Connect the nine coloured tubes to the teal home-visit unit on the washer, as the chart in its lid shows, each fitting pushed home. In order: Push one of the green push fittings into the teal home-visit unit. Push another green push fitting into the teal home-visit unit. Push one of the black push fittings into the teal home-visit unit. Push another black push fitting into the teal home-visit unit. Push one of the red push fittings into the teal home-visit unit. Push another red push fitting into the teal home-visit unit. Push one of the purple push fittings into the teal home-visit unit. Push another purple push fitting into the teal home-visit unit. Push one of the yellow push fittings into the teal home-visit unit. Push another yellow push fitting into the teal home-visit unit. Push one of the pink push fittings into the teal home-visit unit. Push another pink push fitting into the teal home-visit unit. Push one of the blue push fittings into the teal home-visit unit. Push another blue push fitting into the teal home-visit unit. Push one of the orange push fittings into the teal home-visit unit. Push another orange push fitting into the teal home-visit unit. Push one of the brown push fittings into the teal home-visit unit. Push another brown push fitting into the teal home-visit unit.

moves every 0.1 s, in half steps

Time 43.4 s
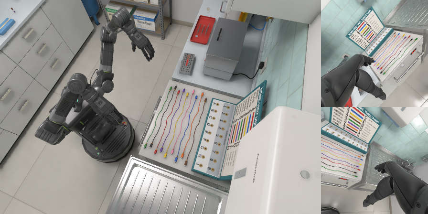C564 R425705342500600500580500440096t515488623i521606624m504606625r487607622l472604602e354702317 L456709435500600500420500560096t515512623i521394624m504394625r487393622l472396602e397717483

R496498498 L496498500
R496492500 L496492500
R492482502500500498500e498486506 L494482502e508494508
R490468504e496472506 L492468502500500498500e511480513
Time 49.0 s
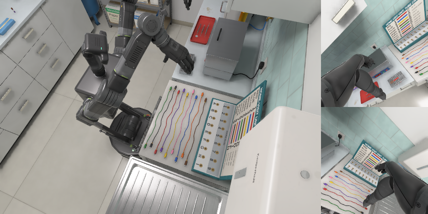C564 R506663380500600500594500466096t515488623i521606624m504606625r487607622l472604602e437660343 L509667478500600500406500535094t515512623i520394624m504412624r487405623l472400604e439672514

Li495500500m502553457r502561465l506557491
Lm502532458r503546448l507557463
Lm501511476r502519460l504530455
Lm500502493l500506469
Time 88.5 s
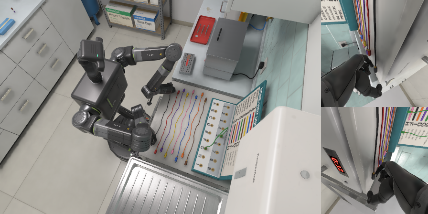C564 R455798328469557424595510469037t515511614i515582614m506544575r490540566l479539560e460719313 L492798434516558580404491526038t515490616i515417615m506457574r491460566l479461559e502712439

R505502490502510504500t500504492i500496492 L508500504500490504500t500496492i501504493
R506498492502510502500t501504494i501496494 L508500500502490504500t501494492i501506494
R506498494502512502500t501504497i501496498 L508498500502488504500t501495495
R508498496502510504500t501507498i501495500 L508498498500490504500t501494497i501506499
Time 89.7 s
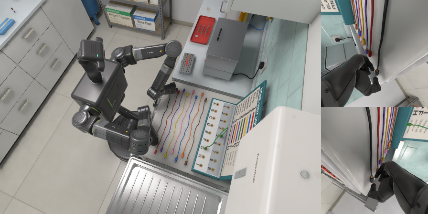C564 R459798326458557429590514458010t517528606i518563607m506543573r490540565l478539559e458718308 L496798434504557582402486515012t517473606i518436607m506457574r490460566l479461559e502710444

Rt501509497i501492497m500500498r500500499l500501499 Lt501492498i501507498m500500499r500499499l500500499
R500502498500502500500t500501501i500501501m500500501r500500501l501500500 L500500498t500499500i500501500m500500501r499500500l500499500
R504508494500504500500 L502506498500504500500t500500501i499497501m500500501
R506512494 L504510498500506500500i499495502r500500501l500500501
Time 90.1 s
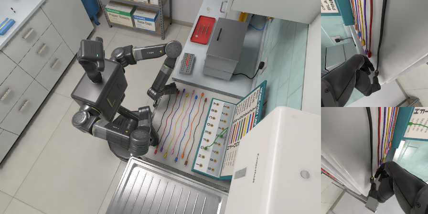C564 R459799325457557430589514457009t517530606i518564608m506543574r490540566l479539559e458718308 L497799434505557582402486516010t517471606i518436607m506457574r490460566l478461559e502711444

R504512496 L502512498
R500508498t500499500 L498508498
R498504500
L498500500
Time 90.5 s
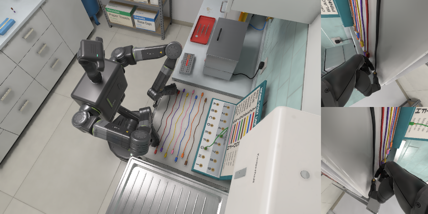C564 R460800325457557430589513457010t517529607i518565608m506543574r490540566l479539559e459719308 L497800434506557582402486517010t517471606i517434608m506457574r490460566l478461560e502712443

Ri500501500
hold
Rt500503500i500498501 Lt500497500i500503500
Rt500505500i500496501 Lt500495500i500505500
Ri500495501 Li501505500
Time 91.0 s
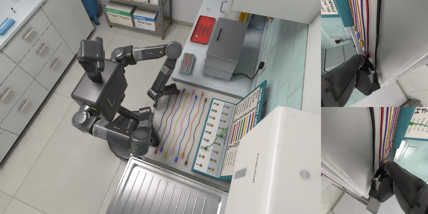C564 R460800325457557430589513457006t517532607i518563608m506543574r490540566l479539559e459719308 L497800434507557582402486517006t517467606i518437608m506457574r490460566l478461560e502712443

Rt500503500i501495500 Li501505500
Ri501494500 Li501505500
Rt500502500i501494500 Lt500499500i501505500
Rt500498499i500499499 Lt500498500i500501500
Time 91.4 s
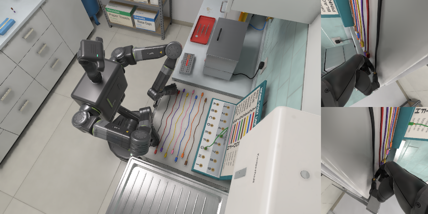C564 R460800325457557430589513457002t517534607i518559609m506543574r490540566l479539559e459719308 L497800434507557582402486517002t517466607i518440608m506457574r490460566l478461560e502712443

Rt501507495i502491494m500500498r500500499l500500499 Lt501494496i501508496m500500499r500500499l501500499
Rt503516490i504484489m500500497r500500497l500500497 Lt502485490i503516489m500500497r500500497l501500497
Rt504522486i505479485m500500497l501500497 Lt503479485i505522484m500500497
Rm500500497r500500497 Li505521485m500500497r500500497l501500497
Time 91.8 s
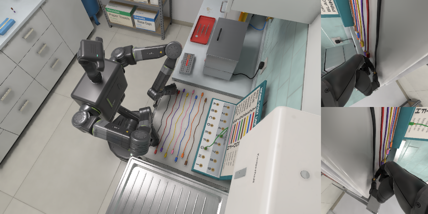C564 R460800325457557429589513457002t518534606i518558607m507544571r490540563l479539557e459719308 L497800434507557582402486517001t518465606i519441608m506457571r490460563l479461557e502712443

R496498500t503523485i505478485m500500497r500500497l501501497 L496498500t502477485i504522484m500500497r500500497
R496496500m500500497 L496496500500500500500i505522485m500500497r500500497l500500498
R498496500496500492500m500500497r500500497l500500498 L496496500499500490500m500500497r500500497l500500498
R498496500491500482500m500500497r500501497l500500498 L496496500497500482500
